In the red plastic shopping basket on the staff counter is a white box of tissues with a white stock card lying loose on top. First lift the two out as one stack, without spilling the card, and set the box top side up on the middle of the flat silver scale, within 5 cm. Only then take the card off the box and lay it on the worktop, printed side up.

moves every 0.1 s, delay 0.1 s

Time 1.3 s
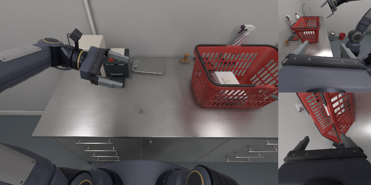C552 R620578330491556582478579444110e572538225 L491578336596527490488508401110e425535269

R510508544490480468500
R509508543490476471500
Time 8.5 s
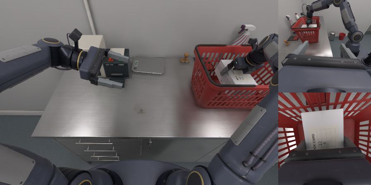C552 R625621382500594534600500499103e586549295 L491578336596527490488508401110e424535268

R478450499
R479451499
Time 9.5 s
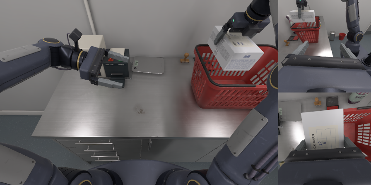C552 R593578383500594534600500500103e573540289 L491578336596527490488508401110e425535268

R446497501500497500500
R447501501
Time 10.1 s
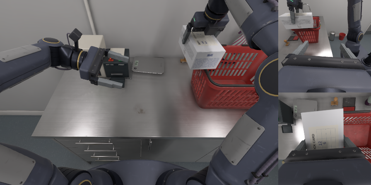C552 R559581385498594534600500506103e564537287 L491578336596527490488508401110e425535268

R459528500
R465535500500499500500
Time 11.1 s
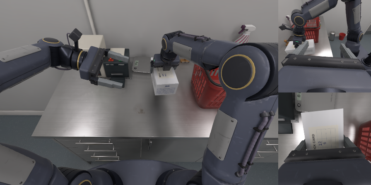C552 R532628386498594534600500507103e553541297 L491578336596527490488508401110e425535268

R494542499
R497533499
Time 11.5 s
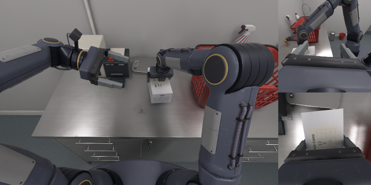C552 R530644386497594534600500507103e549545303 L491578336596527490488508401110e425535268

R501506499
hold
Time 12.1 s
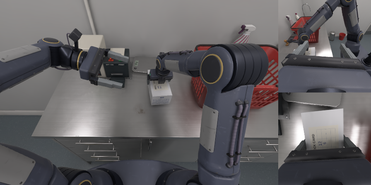C552 R530646386497594534600500508103e549546304 L491578336596527490488508401110e425535268

R501499499
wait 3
R500500499
R500502499
R501504499
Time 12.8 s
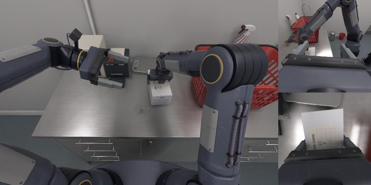C552 R530646386497594534600500508103e549546304 L491578336596527490488508401110e425535268

R501505499
R500504499
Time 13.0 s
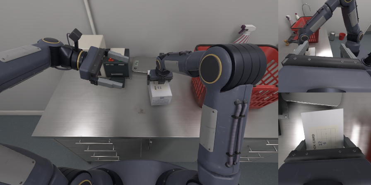C552 R530648386497594534600500508103e549547305 L491578336596527490488508401110e425535268

R500498499
hold
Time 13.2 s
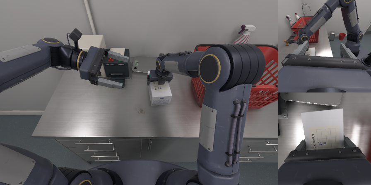C552 R530648387497594534600500508103e549547305 L491578336596527490488508401110e425535268

hold
hold
hold
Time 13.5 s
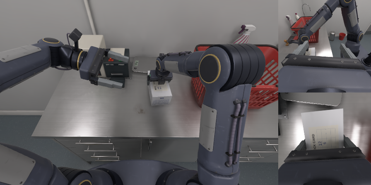C552 R530648387497594534600500508103e549547305 L491578336596527490488508401110e425535268

hold
R501499499500500500507
hold
R500499499
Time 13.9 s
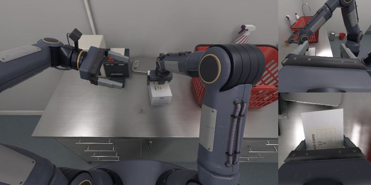C552 R530648387497594534600500508104e549547305 L491578336596527490488508401110e425535268

hold
R500500498
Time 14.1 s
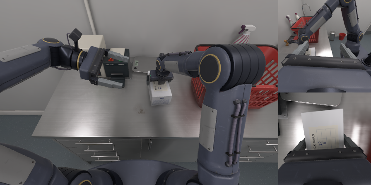C552 R530648387497594534600500508110e549547305 L491578336596527490488508401110e425535268

R501499494505500500500
R502498490511500501500
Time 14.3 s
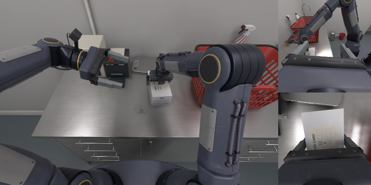C552 R530648386497593537600500508110e548546304 L491578336596527490488508401110e425535268

R501498486514500501500
R501498486514500501500
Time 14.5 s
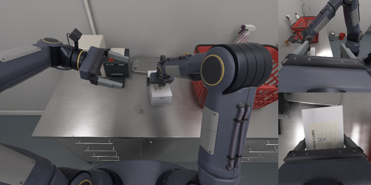C552 R530647383497589546600500508110e547543299 L491578336596527490488508401110e425535268

R501498491509500501500
R501498497503500500497
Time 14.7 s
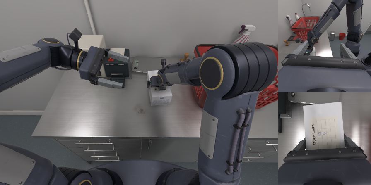C552 R530647381496585553600500508110e545541297 L491578336596527490488508401110e425535269

R501499499500500500500
hold
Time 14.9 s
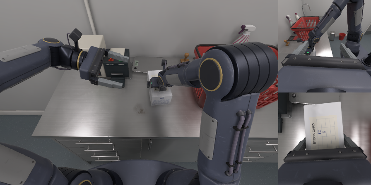C552 R530647381496585553600500508110e544541296 L491578336596527490488508401110e425535269

R501500499
R501500499500500500497
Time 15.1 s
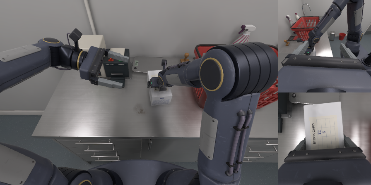C552 R530647381496585553600500508107e545541296 L491578336596527490488508401110e425535269

hold
R500499499500500500497
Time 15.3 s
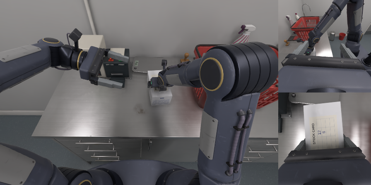C552 R530647381496585553600500508105e545541296 L491578336596527490488508401110e425535268

hold
R500498499500500500497
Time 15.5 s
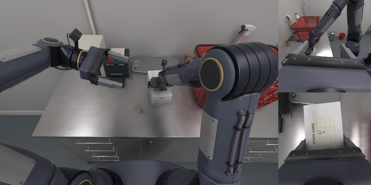C552 R530647381496585553600500508104e545541296 L491578336596527490488508401110e425535268

R500491499
R500482499500500500497
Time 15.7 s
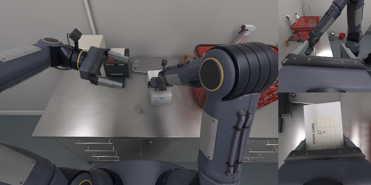C552 R530646381496585553600500508103e545541296 L491578336596527490488508401110e425535268

R500471499
R501465499
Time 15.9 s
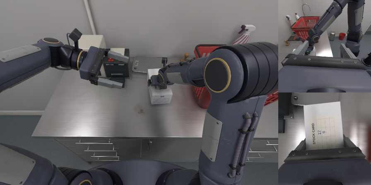C552 R530640381496585552600500508103e547539293 L491578336596527490488508401110e425535268

R501474499
hold
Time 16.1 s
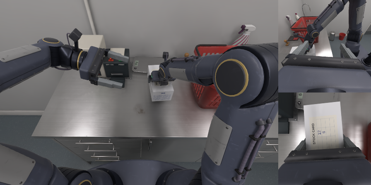C552 R530634381496585553600500508103e549537290 L491578336596527490488508401110e425535269

hold
hold
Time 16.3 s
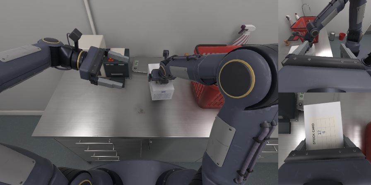C552 R530634381496585552600500508103e549537289 L491578336596527490488508401110e425535268

R498498507501501500497
R496498518
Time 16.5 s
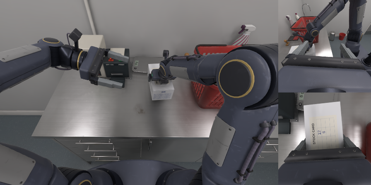C552 R530634383496585553600500507103e549538290 L491578336596527490488508401110e425535269

R494499532500502500500
R492498544500502500500
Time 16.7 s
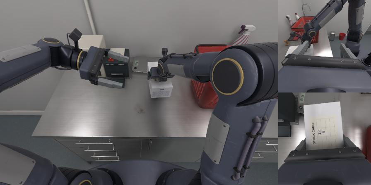C552 R529634389497585553600500506103e547540295 L491578336596527490488508401110e425535269

R490498550500502500500
R490497550501503500500
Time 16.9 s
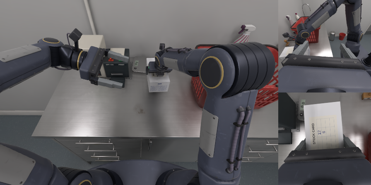C552 R527634400498585552600500504103e545545303 L491578336596527490488508401110e425535268

R490497550501503500500
R490497550501502500500
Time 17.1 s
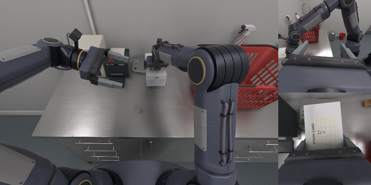C552 R525634411499585553600500502103e542552310 L491578336596527490488508401110e425535268

R491500550501503500500
R491504547501503501500
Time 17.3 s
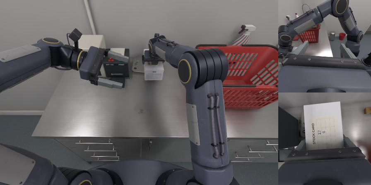C552 R523634422501585552600499500103e539560318 L491578336596527490488508401110e425535268

R492510537
R496513524
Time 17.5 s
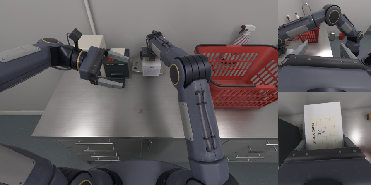C552 R521636430501585552600500498103e538570324 L491578336596527490488508401110e425535268

R497512514
R499508506
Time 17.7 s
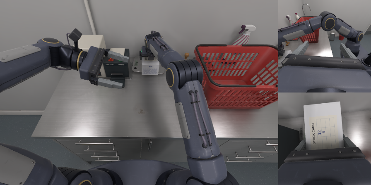C552 R520640434501585552600500498103e537576328 L491578336596527490488508401110e425535268

R500504502
hold
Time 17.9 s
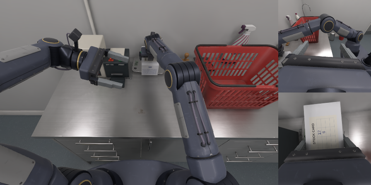C552 R520641435501585553600500499103e537577328 L491578336596527490488508401110e425535268

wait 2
R500499498
R500502499
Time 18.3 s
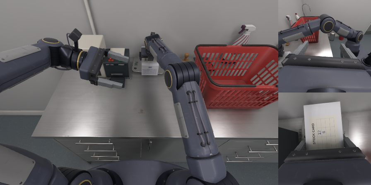C552 R520641435501585553600500499103e537577328 L491578336596527490488508401110e425535268

R501504499
R501505499
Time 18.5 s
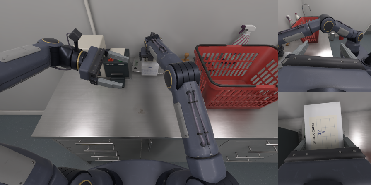C552 R520642435501585553600500499103e536577329 L491578336596527490488508401110e425535268

R501504498
R501498498
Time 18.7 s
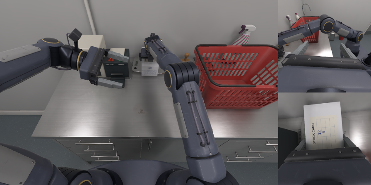C552 R520643435501585553600500499103e536577329 L491578336596527490488508401110e425535268

hold
hold
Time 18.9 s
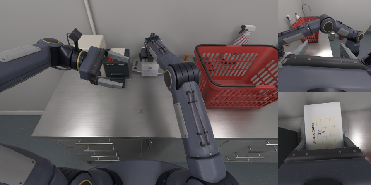C552 R520643435501585553600500499103e537577328 L491578336596527490488508401110e425535268

hold
hold
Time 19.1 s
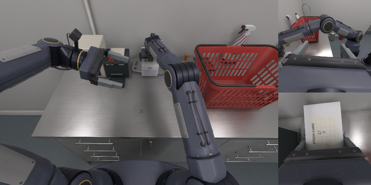C552 R520643435501585553600500499103e536577328 L491578336596527490488508401110e425535268

hold
R500499499500500500507
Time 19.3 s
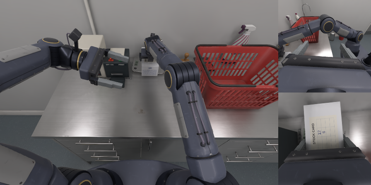C552 R520643435501585553600500499103e537577328 L491578336596527490488508401110e425535268

hold
hold
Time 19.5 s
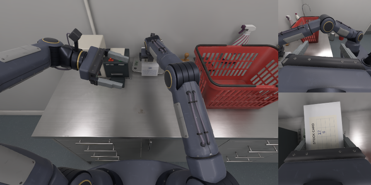C552 R520643435501585553600500499103e536577329 L491578336596527490488508401110e425535268

hold
hold
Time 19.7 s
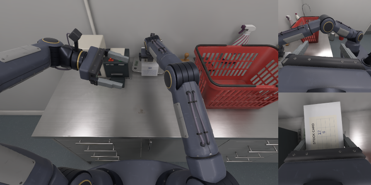C552 R520642435501585553600500499110e536577329 L491578336596527490488508401110e425535268

hold
R501496499
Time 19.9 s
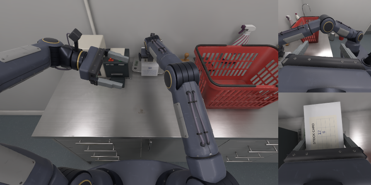C552 R520642435501585553600500499110e536577329 L491578336596527490488508401110e425535268

R501488499
R501480499
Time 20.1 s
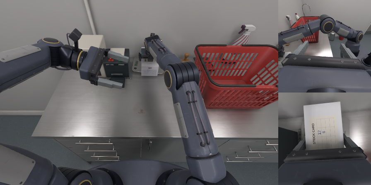C552 R520641435501585553600500499110e537577328 L491578336596527490488508401110e425535268

R500475499
R500475499
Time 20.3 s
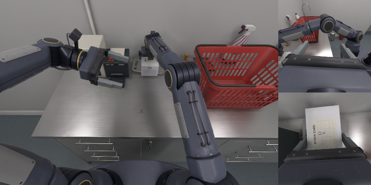C552 R520637435501585553600500499110e537576328 L491578336596527490488508401110e425535268

R500480499
R501488499500500500497
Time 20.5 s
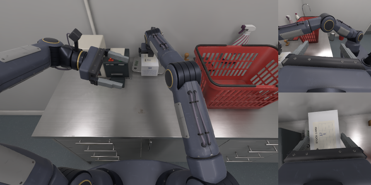C552 R520632435501585553600500499110e537575328 L491578336596527490488508401110e425535268

hold
R501500499
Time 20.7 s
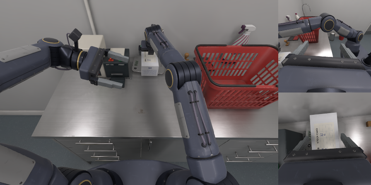C552 R520630435501585553600500499110e537575328 L491578336596527490488508401110e425535268

R501501499
R501500499500500500497
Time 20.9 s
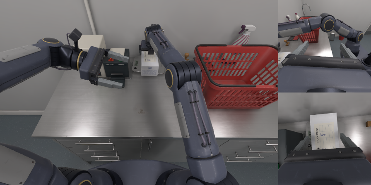C552 R520630435501585553600500499107e537576328 L491578336596527490488508401110e425535268

hold
R501499498500500500497
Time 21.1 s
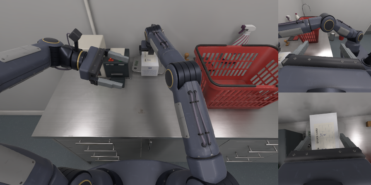C552 R520630436501585553600500499104e537576328 L491578336596527490488508401110e425535268

hold
R500499499500500500497
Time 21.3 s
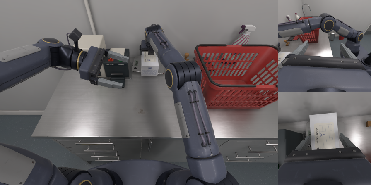C552 R520630435501585553600500499101e537576328 L491578336596527490488508401110e425535268

hold
R501500498500500500497
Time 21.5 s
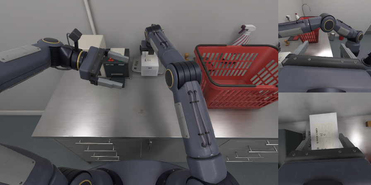C552 R520630435501585553600500499098e537576328 L491578336596527490488508401110e425535268

R501499498
R501498499501500500497
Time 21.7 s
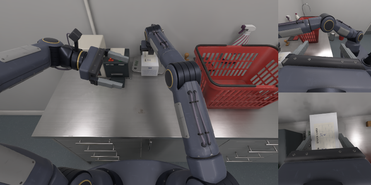C552 R520630435501585553600500499095e537576328 L491578336596527490488508401110e425535268

hold
hold
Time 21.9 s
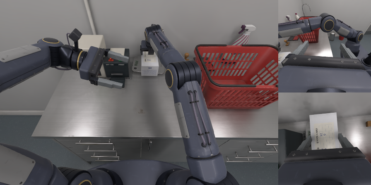C552 R520630435501585553600500499092e537575328 L491578336596527490488508401110e425535268

R500500499
R500502500
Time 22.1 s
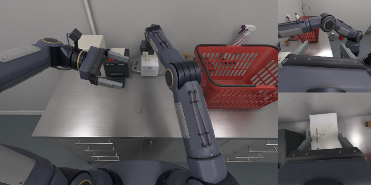C552 R520630436501585553600500499092e537575328 L491578336596527490488508401110e425535268

R500504501
R500504500500499500500
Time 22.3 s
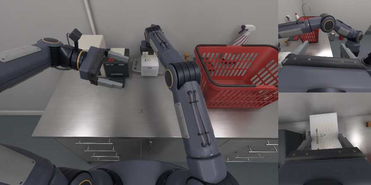C552 R520631436501585553600500498092e537576328 L491578336596527490488508401110e425535268

R500504499
R501503499
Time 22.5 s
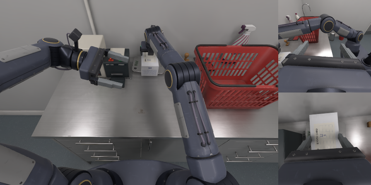C552 R520632436501585553600500499092e537577328 L491578336596527490488508401110e425535268

R501499499
hold
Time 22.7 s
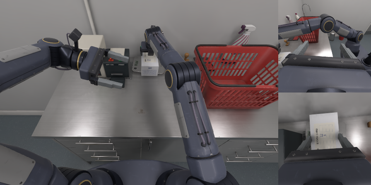C552 R520632436501585553600500499092e537577328 L491578336596527490488508401110e425535268

hold
hold
